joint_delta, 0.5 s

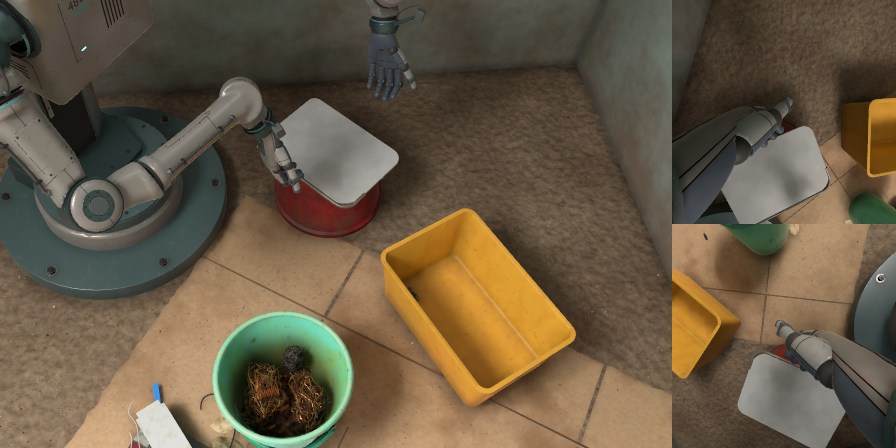R joints 41 11 99 97 -4 89 -6, 443 169 301, 53 70 -47, -8 -51 -85, 0, tips 65 95 79, 23 88 110, 5 92 116, -14 87 111, -33 77 96. L joints 116 46 -10 81 42 -42 35, 489 416 298, 26 -84 -47, -11 -51 85, 0, tips 65 -95 80, 24 -89 110, 5 -93 116, -14 -87 110, -33 -77 96. Torso joints 345. Camera 925 -647 1516, -24 49 -84, 86 51 5

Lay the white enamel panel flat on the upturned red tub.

done
